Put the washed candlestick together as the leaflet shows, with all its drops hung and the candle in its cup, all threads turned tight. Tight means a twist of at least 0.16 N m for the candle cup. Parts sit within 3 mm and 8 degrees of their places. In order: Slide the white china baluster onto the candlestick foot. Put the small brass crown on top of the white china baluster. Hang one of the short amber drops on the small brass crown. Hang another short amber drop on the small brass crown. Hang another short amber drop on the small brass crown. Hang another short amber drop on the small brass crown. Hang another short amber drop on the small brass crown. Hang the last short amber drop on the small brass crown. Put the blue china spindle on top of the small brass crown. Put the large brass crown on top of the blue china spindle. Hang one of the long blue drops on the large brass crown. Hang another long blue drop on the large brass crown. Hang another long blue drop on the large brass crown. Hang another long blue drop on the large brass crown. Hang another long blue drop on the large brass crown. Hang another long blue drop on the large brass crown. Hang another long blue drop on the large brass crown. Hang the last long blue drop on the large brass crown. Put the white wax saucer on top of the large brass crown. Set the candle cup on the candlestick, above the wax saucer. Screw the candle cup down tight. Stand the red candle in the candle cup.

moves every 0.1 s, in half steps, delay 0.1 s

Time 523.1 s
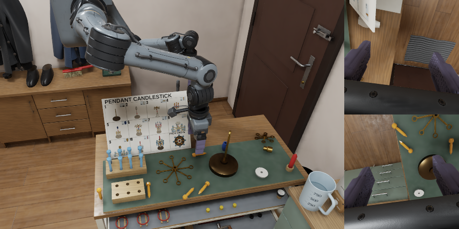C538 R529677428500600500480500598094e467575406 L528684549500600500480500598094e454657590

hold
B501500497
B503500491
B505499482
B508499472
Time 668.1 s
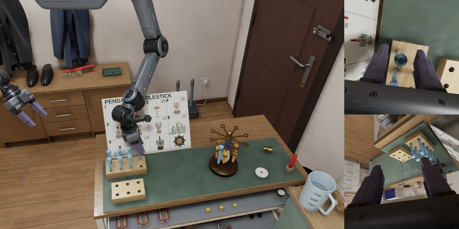C538 R371685465558579480531500595060e276605525 L473728470529595506520500402042e489635540

L500500500500500500468
hold
hold
hold
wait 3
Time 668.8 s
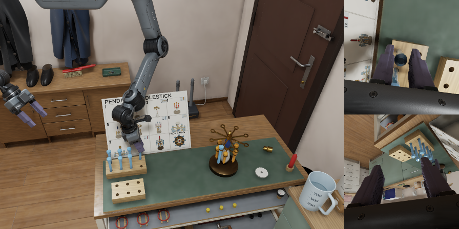C538 R371685465558579481531500595060e276605525 L473728470529595506520500402020e489635540

hold
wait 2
L500482500
L500462500
L503448500
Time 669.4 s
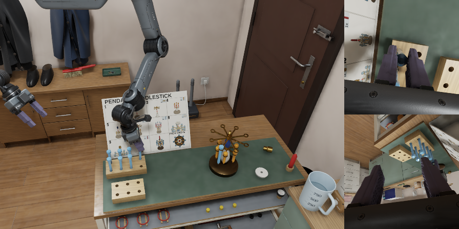C538 R371685465558579480531500595060e276605525 L473727470529596506520500402019e489635541

L507440500
L533434500502498501500
L562430501502494501500
L588428504500490500500
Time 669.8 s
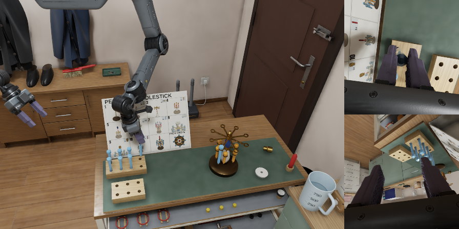C538 R370685465558579481531500595060e276605525 L476714469528596506521500402019e489636547

L602430504501488498500
L610436503501488498500
L613440503501490498500
L615442504501490498500
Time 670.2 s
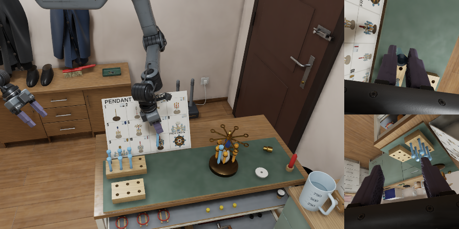C538 R371685465558579481531500595060e276605525 L498698470527596509528501404019e485636554

L616444503500488500500e499502484
L616446503498488499500e508500473
L616446503500488497500e515498464
L617450501501488498500
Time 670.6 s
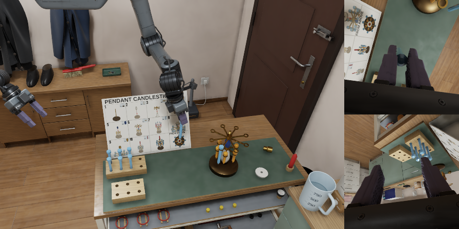C538 R371685465558579480531500595060e276605525 L523686471526596511537500407019e483637550

L620450501501488498500
L620452503501488498500
L620456503501488498500
L622458502500488497500
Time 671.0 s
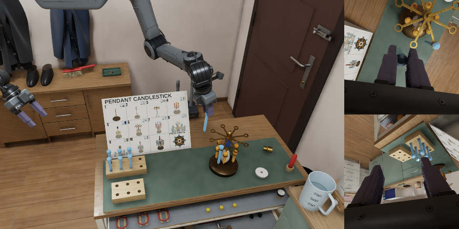C538 R371685465558579480532500595060e276605525 L553674471526596514546501411019e494633537

L622460502500488497500
L623468503500486497500
L619476502500488497500
L596494502500490497500
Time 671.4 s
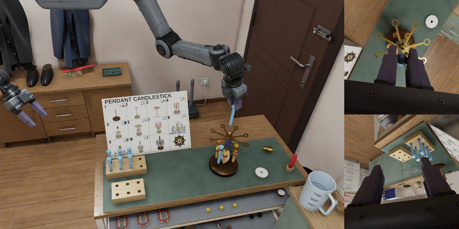C538 R371685465558579480532500595060e276605525 L576667472525595517554501416019e506627530

L566516502
L534536501500496500500
L510546500500498500500
L500548500
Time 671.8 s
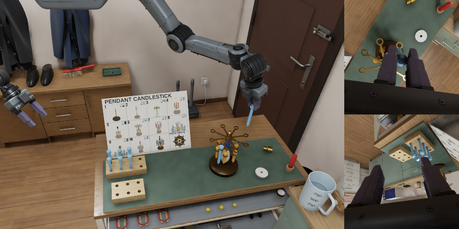C538 R371685465558579480532500595060e276605525 L592669472524595518558501419019e516619526

L499542502
L500524500
hold
hold
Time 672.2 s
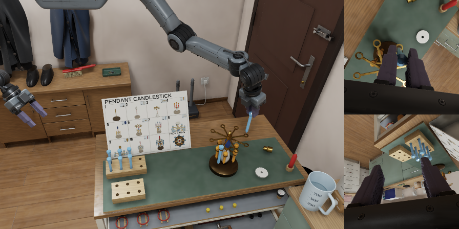C538 R371685465558579481531500595060e276605525 L592677472525595518558501419019e517618527

hold
L501510498500500497500
L501520498
L500526500501500498500
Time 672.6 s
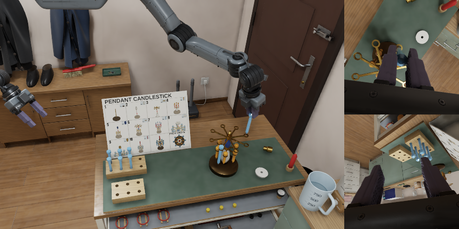C538 R371685465558579481531500595060e276605525 L592680472526595518558500419019e517618527

L500528500
L500538497
L498552499
L500562500
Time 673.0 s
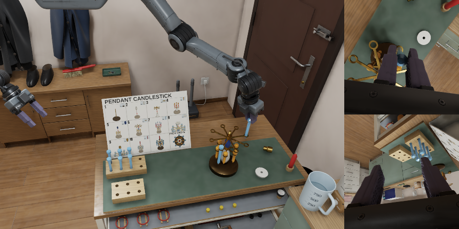C538 R371685465558579480532500595060e276605525 L592687472526595519558500419019e517618526

L500564500
L501560498
L500554500
L500540500
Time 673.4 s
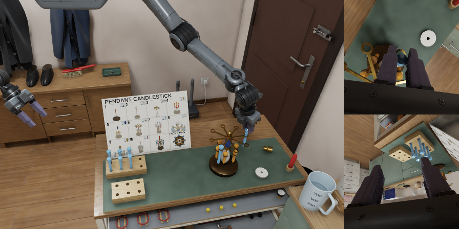C538 R371685465558579480532500595060e276605525 L592702472526595519558500419019e519614519

L500524500
L500510500
L500502500
hold
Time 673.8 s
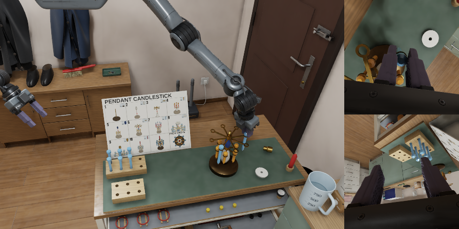C538 R371685465558579481531500595060e276605525 L592705472526595519558500419019e519612517

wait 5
L502500501500500500515
hold
hold
hold
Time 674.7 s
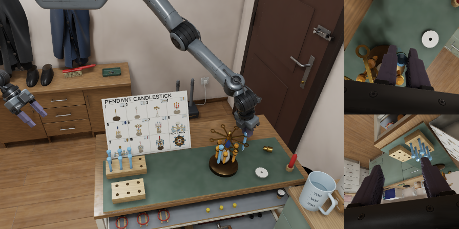C538 R371685465558579481531500595060e276605525 L592705472526595519558500419019e519612517

hold
hold
hold
hold
L497492498
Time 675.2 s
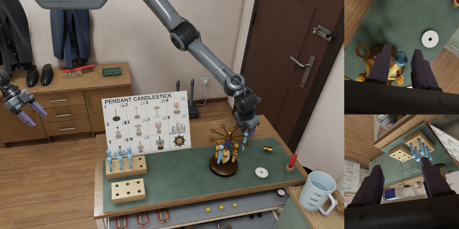C538 R371685465558579480531500595060e276605525 L592705472526595519558500419034e519612517

L494478495
L488462493
L483446490
L462446487499498502500
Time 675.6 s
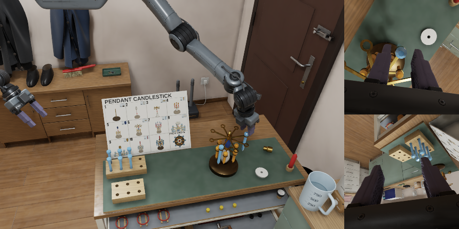C538 R371685465558579481531500595060e276605525 L590699471526595519558500419034e518615521

L432460484495496504500
L401480485492496507500
L381496485490494510500
L371508485490492510500
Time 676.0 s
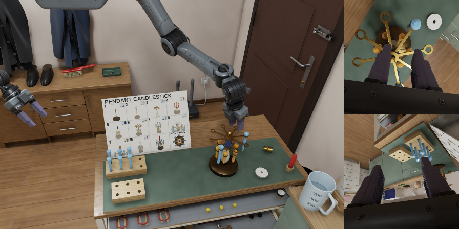C538 R371685465558579481531500595060e276605525 L574691468523596515560498420034e509624529

L371516485490492510500
L371518485492492511500
L371520485493492510500
L370522487491494508500
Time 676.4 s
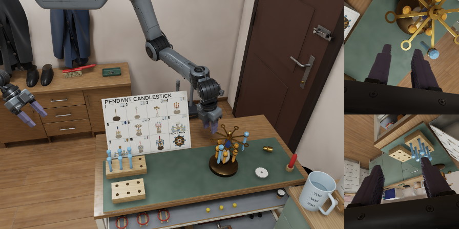C538 R371685465558579481531500595060e276605525 L545694465515598509565497424034e491634535

L371524488491494508500
L374524487493492510500
L375522486493494510500
L374522487494494508500
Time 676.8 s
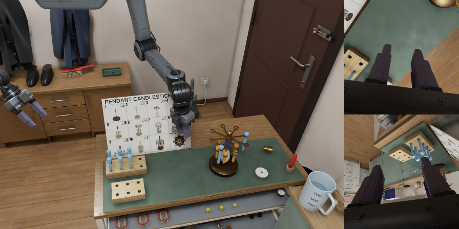C538 R371685465558579481531500595060e276605525 L517699462509600503569496428034e477638541

L373524489494494508500
L374522487495496506500
L374522487495496506500
L378520488494496505500
